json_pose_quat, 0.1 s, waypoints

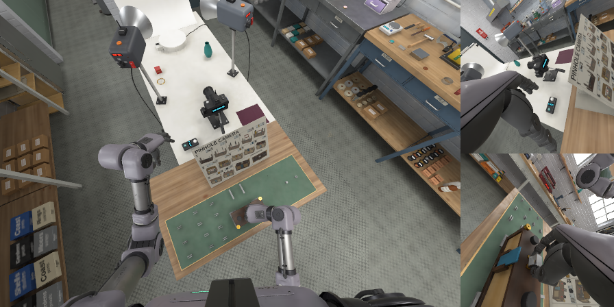R 216 -101 113, 27 17 -95, -19 97 13, 6, tips 11 32 123, 22 61 125, 5 45 63, -12 43 55, -28 41 50. L 480 269 319, 0 0 -100, -94 34 0, 96, tips 15 12 123, 26 -105 124, 5 -106 125, -16 -106 122, -40 -102 103. Base. Head -3 69. Camera 216 -3 940, 36 -2 -93, -5 -100 0
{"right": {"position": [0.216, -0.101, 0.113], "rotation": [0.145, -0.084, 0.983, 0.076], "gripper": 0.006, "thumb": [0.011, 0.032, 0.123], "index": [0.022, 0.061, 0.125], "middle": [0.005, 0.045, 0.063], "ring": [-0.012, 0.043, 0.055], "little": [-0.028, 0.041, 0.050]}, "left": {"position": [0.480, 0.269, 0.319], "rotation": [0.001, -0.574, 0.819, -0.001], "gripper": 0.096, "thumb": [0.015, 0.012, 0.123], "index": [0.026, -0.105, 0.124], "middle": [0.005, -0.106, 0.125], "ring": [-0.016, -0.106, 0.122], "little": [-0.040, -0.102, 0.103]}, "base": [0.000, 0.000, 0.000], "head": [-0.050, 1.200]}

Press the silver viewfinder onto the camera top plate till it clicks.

{"right": {"position": [0.216, -0.100, 0.113], "rotation": [0.146, -0.085, 0.983, 0.073], "gripper": 0.000, "thumb": [0.017, 0.055, 0.115], "index": [0.020, 0.037, 0.114], "little": [-0.027, 0.040, 0.051]}, "left": {"position": [0.481, 0.271, 0.319], "rotation": [-0.001, -0.578, 0.816, -0.001]}, "head": [-0.060, 1.198]}
